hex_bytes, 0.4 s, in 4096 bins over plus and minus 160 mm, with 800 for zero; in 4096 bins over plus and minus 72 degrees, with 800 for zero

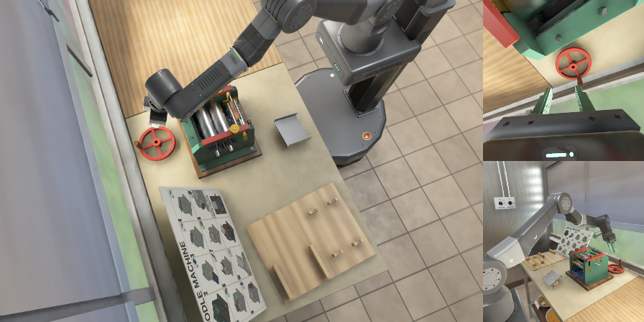R -301 959 470, -34 94 8, -5 7 -100, 46. Base. Camera 1144, -3 95 31, 100 3 0

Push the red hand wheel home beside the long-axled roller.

8448AEAFD72480267195D800800800
